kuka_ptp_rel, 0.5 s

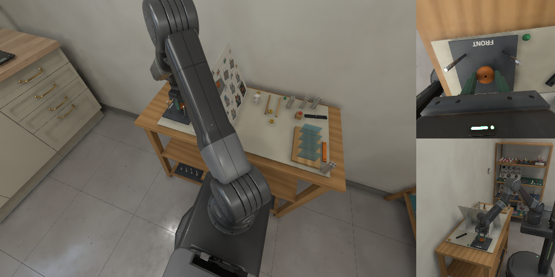R joints -50 57 73 0 50 -38, 481 405 64, 0 0 -100, 100 -2 0, 41. Torso joints 498. Base. Camera -101 28 728, 53 20 -82, 35 -94 0

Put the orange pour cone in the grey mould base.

PTP_REL {A1 0.02, A2 1.18, A3 0.02, A4 0.00, A5 -1.21, A6 -0.02}
GRIP(30.6)
